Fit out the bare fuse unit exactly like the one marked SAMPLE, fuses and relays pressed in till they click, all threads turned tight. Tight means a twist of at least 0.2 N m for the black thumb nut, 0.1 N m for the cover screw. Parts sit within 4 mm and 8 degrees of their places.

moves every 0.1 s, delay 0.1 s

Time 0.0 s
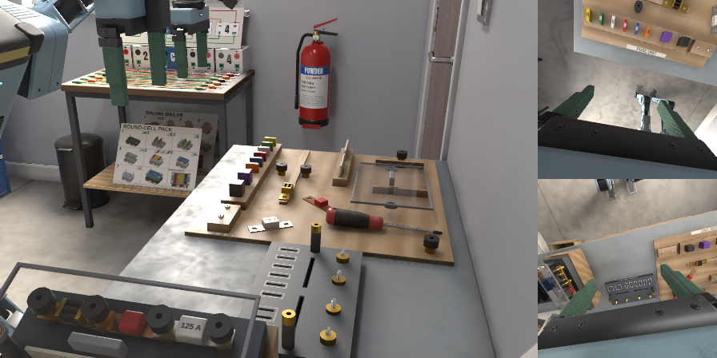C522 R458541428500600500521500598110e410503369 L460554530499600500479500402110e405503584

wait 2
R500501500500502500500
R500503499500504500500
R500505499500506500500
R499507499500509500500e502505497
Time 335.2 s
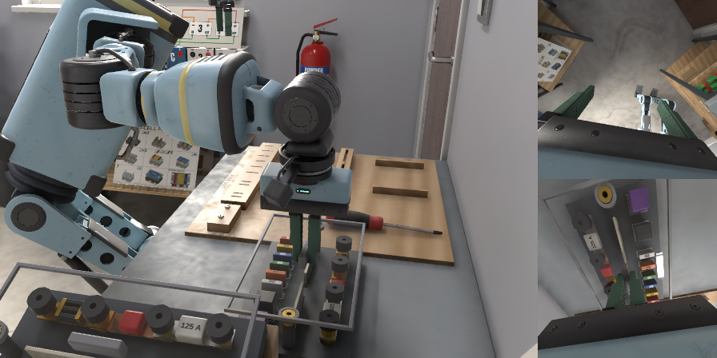C522 R515594407502600507402500522009e442541432 L464554688499600500531500405110e389505708

hold
R500500500500500500500
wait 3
R500500500500500500511
hold
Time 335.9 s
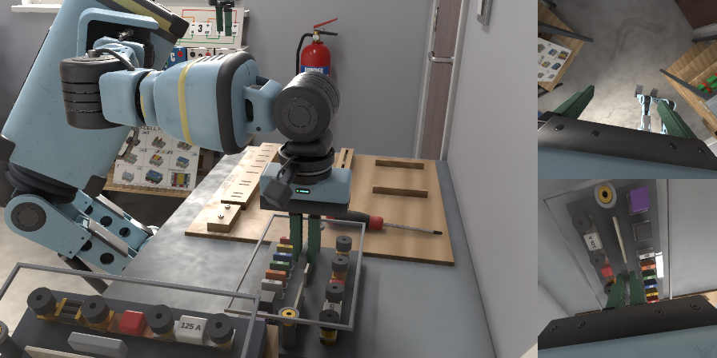C522 R515594407502600507402500522009e442541432 L464554688499600500531500405110e389505708

hold
R500492500500499500500
R500478500500498500500
R498465500500493500500
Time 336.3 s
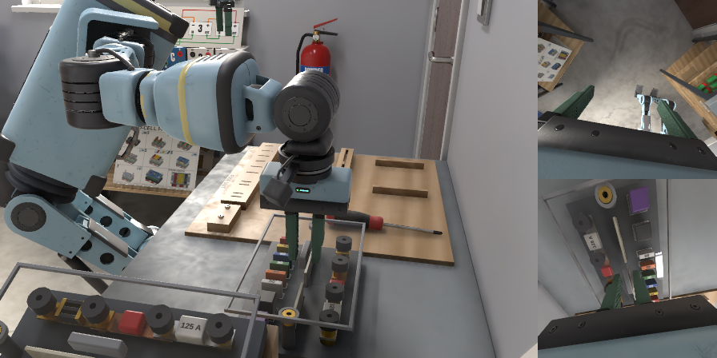C522 R515592407502600507402500521020e442541432 L464554688499600500531500405110e389505708

R494456501499486500500
R483458502499482500500
R470466504499481500500
R460483507498481500500e458482499
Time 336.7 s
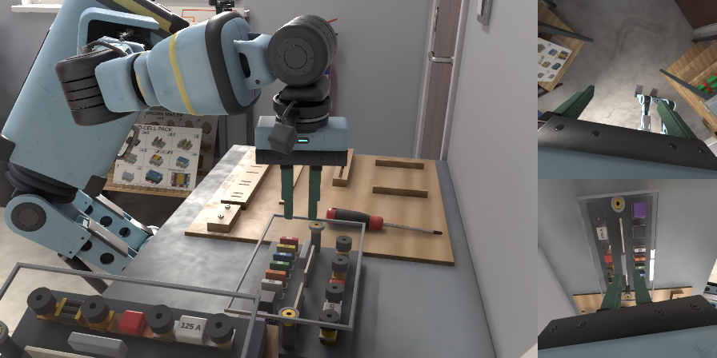C522 R511575407501600506400501503020e441539432 L464554688499600500531500405110e389505708

R455502511498481500500e446475503
R458515519499481500500e447482506
R465522529500481500500e453495507
R474524536500481500500e464502506
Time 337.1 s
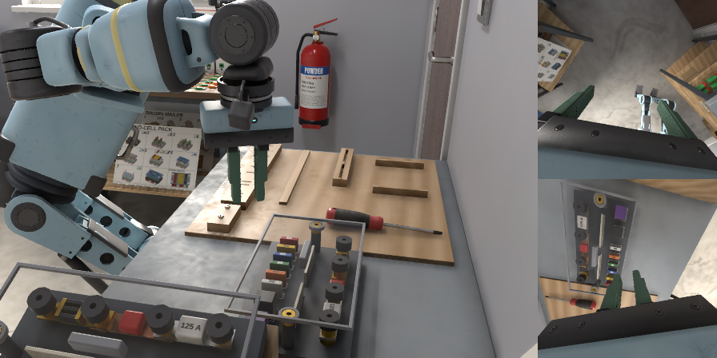C522 R493574412500600503403500475020e420531433 L464554688499600500531500405110e389506708

R481524541500481500500e471504506
R486523544500481500500e478505505
R489523545500481500500e483504504
R492523546499482499500e489504503
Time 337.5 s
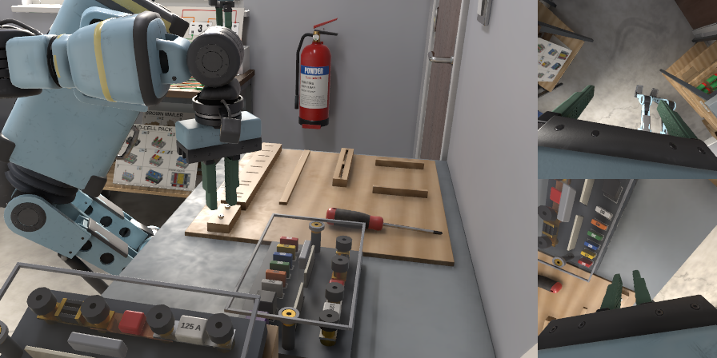C522 R484584429499600502414500448020e407533435 L464554688499600500531500405110e389506708

R494522546499482499500e495506501
R495520544500482500500
R496518541500483500500
R497515534500486500500
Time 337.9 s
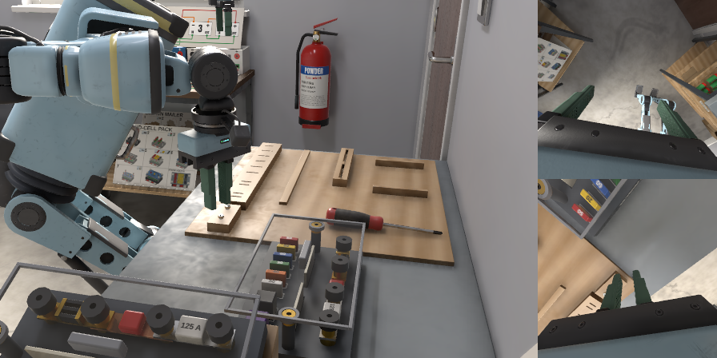C522 R480593449500600500432500427020e404534436 L464554688499600500531500405110e389505708

R498512525500490500500
R499507514500494500500e502503498
R499502506
R500500501
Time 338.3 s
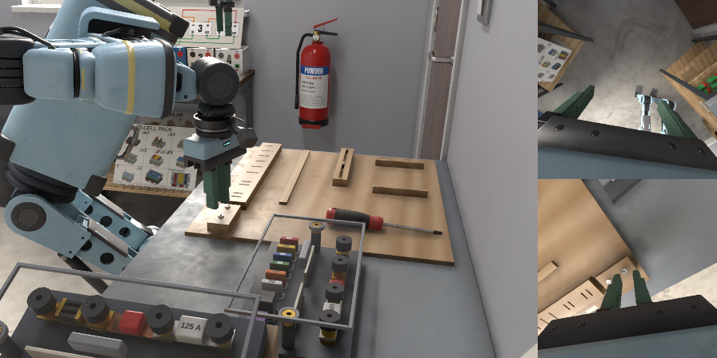C522 R479599460500600500445499417020e406534435 L464554688499600500531500405110e389505708

hold
R500500500500500500510
hold
hold
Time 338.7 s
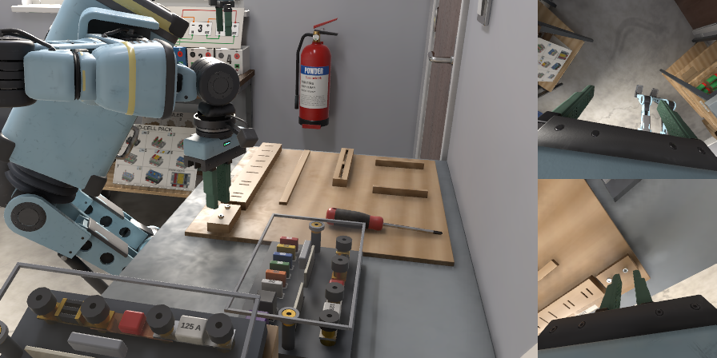C522 R479599460500600500445500417029e406535435 L464554688499600500531500405110e389505708

hold
R500501499500500500494
R501503500
R501505500
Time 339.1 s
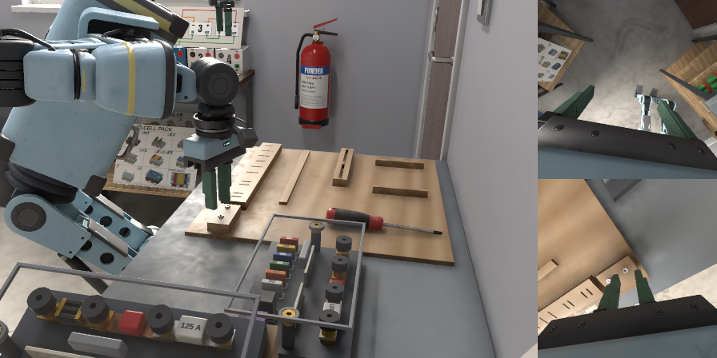C522 R479599460500600500445500417024e406535435 L464554688499600500531500405110e389505708

R501506500
R501505500
R501505501
R501506501
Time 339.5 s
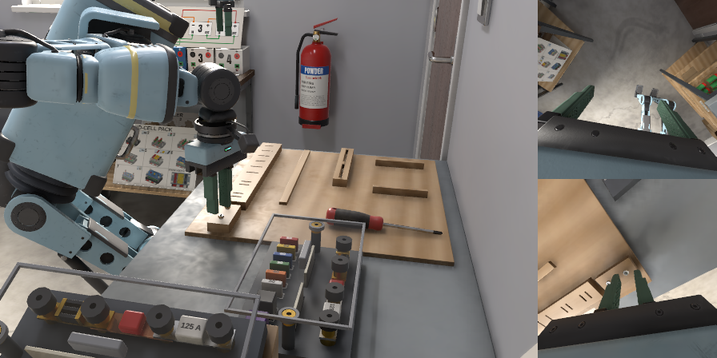C522 R479601460500600500445499417024e407535435 L464554688499600500531500405110e389505708

R501506501
R501505500
R501505500
R500506500
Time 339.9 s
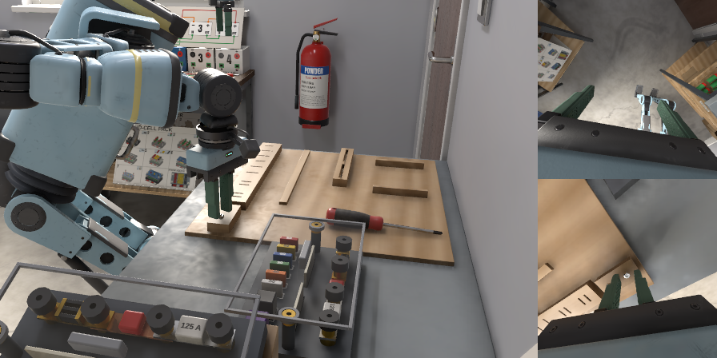C522 R480604460500600500445499417024e408535435 L464554688499600500531500405110e389505708

R500506500
R500505500
R500505500
R500500500
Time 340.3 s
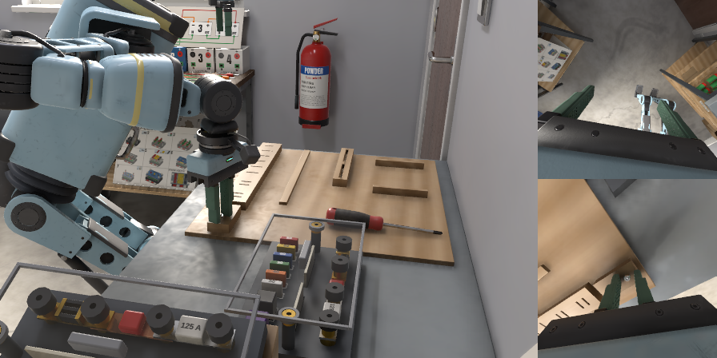C522 R480606461500600500445500417024e409535434 L464554688499600500531500405110e389505708

hold
hold
hold
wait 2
R500500500500500500483
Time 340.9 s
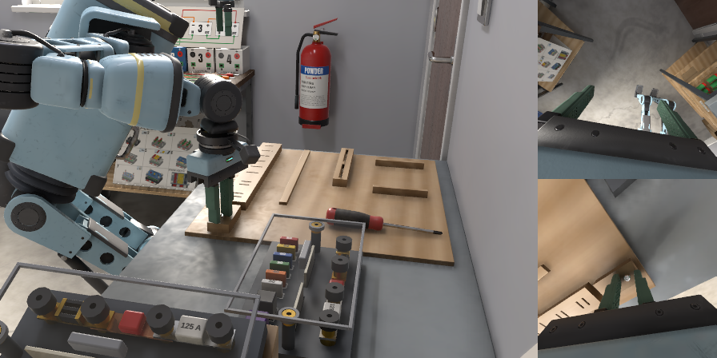C522 R480606461500600500445500417024e409535434 L464554688499600500531500405110e389505708

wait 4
R500500500500500500497
hold
hold
R500484500
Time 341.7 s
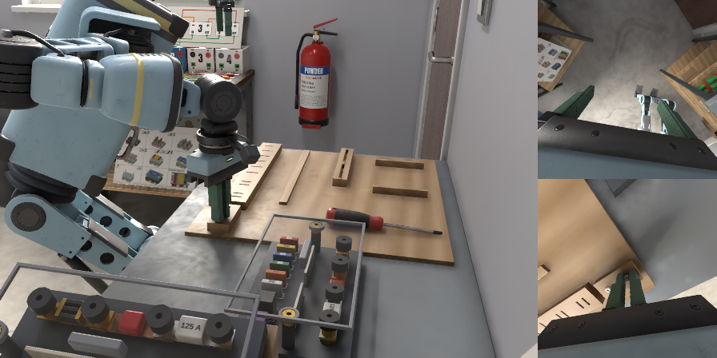C522 R480606461500600500445500417009e409535434 L464554688499600500531500405110e389505708

R501468498500499500500
R506462492500494500500e499498501
R513464484500488500500e506502498
R522473474500483500500e515502496
